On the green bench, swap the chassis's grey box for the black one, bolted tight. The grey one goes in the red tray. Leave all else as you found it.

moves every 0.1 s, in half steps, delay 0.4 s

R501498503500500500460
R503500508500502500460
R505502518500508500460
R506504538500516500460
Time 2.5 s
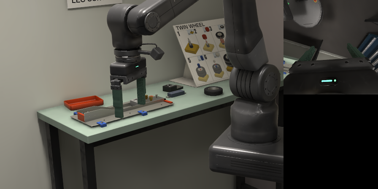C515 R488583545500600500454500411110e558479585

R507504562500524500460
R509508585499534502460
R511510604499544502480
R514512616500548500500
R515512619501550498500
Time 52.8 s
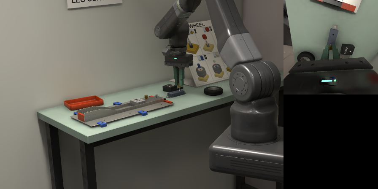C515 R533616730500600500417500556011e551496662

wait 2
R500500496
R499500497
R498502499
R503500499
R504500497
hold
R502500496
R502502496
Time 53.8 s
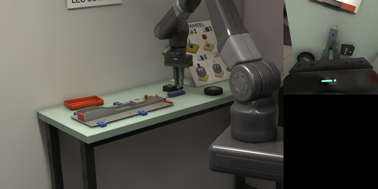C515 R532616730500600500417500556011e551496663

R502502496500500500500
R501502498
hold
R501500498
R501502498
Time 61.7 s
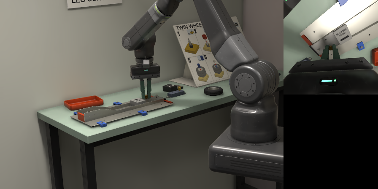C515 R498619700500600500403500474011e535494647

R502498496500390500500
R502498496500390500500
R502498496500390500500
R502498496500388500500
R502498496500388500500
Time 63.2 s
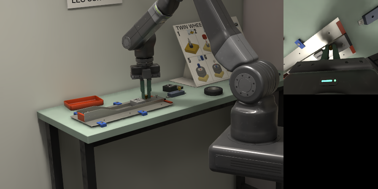C515 R498619700500600500597500523011e535494647

hold
R501498498500500500500
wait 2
R501500498500546500500
R501500498500592500500
R501498498500610500500
R501498498500612500500
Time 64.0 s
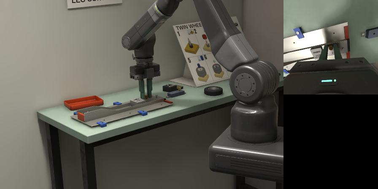C515 R498619700500600500588500548019e535495647

R501498498500610500500
R503498499500610500500
R503498499500610500500
R501498498500610500500
R501498498500612500500
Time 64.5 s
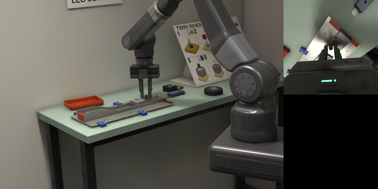C515 R497619700500600499597500475019e535495647

R501500498500612500500
R501500498500610500500
R501498498500610500500
R501498498500610500500
R501498498500610500500
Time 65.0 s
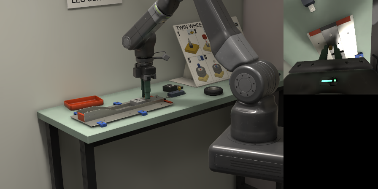C515 R498619700499600500527500404019e535494647

R501498498500612500500
R501498498500612500500
R501500498500610500500
R501500498500610500500
R501498498500610500500
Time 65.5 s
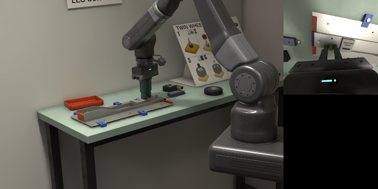C515 R498619700500600500430500428019e535494646

R503498499500610500500
R503498499500610500500
R501498498500612500500
R501498498500612500500
R501500498500610500500
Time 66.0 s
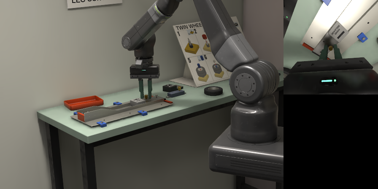C515 R498619700500600500403500524019e535494646

R501500498500610500500
R501498498502608501500
R501498498502592501500
R502498496500570500481
R501498498500540500500
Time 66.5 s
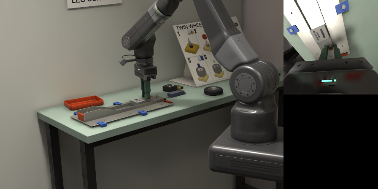C515 R498619700501600500472501596019e535495647

R501498498500518500500
hold
hold
hold
hold
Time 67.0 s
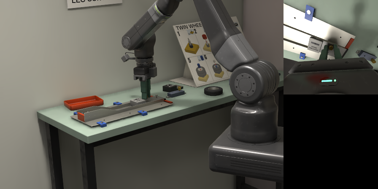C515 R498619700500600500543500590019e535494647

R502498496500454500500
R502498496500406500500
R502498496500390500500
R502498496500388500500
R502498496500388500500
R502498496500388500500
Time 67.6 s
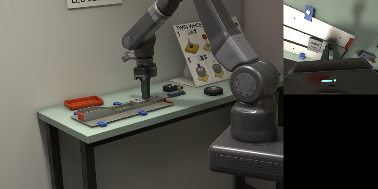C515 R498619700500600500535500594011e535494647

R502498496500388500500
R502498496500388500500
R502498496500386500500
R502498496500386500500
R502498496500388500500
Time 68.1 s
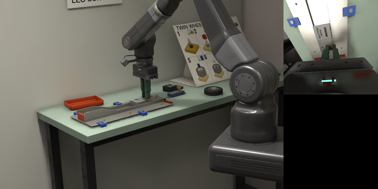C515 R498619700500600500437500578011e535494647

R502498496500388500500
R502498496500388500500
R502498496500388500500
R502498496500388500500
R502498496500388500500
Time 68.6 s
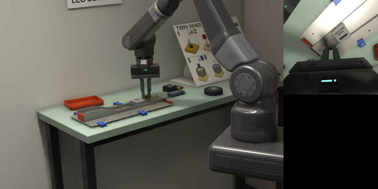C515 R498619700500600500401500485011e535494646

R502498496500388500500
R502498496500388500500
R502498496500386500500
R502498496500386500500
R502498496500388500500
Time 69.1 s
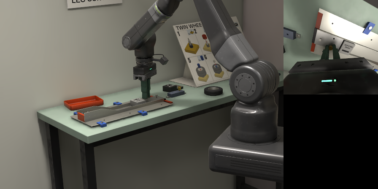C515 R498619700500600500463500407011e535494646

R502498496500388500500
R502498496500388500500
R502498496500388500500
R502498496500388500500
R502498496500390500500
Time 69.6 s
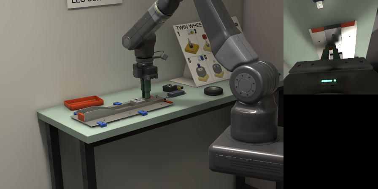C515 R498619700500600500562500422011e535494647

R502498496500406500500
R502498496500428500510
R502498496500458500508
R502498496500480500500
hold
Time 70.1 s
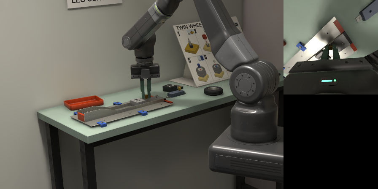C515 R498619700500600500599500514011e535494647

hold
hold
hold
hold
hold
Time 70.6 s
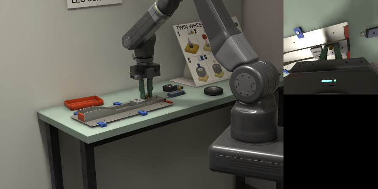C515 R498619700500600500588500548019e535494646

hold
R502500501
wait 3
R501498498500546500500
R501498498500592500500
R501498498500608500500
R501498498500610500500
R501498498500612500500
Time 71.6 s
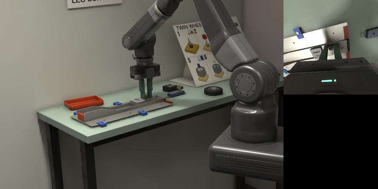C515 R498619700500600500588500548019e535494647

R501500498500612500500
R501500498500610500500
R501498498500610500500
R501498498500610500500
R501498498500610500500
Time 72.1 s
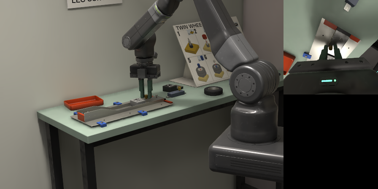C515 R498619700500600499594500465019e535494647

R501498498500610500500
R501498498500612500500
R501500498500612500500
R501500498500610500500
R503498499500610500500
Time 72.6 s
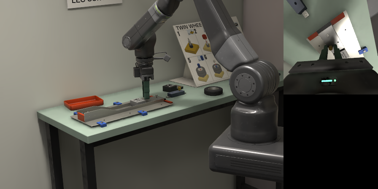C515 R498619700500600500507500400019e535494647

R503498499500610500500
R501498498500610500500
R501498498500612500500
R501498498500612500500
R501498498500610500500
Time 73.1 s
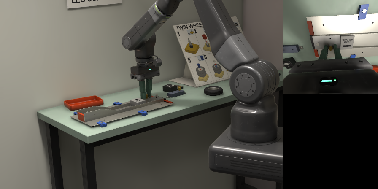C515 R498619700500600500417500444019e535494647

R501500498500610500500
R501500498500610500500
R501498498500610500500
R501498498500610500500
R501498498500612500500
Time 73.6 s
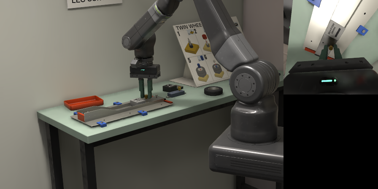C515 R498619700500600500410500544019e535494647

R501498498500608500500
R501498498502590501500
R503498499502570501481
R501500498500542500500
R501500498500518500500
